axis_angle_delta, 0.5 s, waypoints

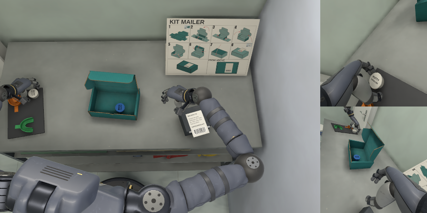R 510 -254 140, -14 11 -98, 63 77 0, 45, tips 15 17 125, 24 77 125, 7 77 125, -10 40 66, -21 39 59. L 551 428 25, 0 0 -100, -97 25 0, 60, tips 15 -9 124, 24 -84 125, 6 -85 125, -10 -40 66, -21 -39 60. Base. Camera 40 -238 1314, 36 2 -93, 9 -100 1

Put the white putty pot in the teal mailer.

right position: 0.0 0.0 0.0; gripper: 4.5; thumb: 0.0 0.0 0.0; index: 0.0 0.0 0.0; middle: 0.0 0.1 0.0; little: 0.0 0.0 0.0
left position: 0.0 0.0 0.0; gripper: 3.5; thumb: 0.0 -1.3 0.0; index: 0.0 1.2 0.0; middle: 0.0 1.2 0.0; ring: 0.0 0.0 -0.1; little: 0.0 0.0 0.0
base: 0.0 0.0 0.0
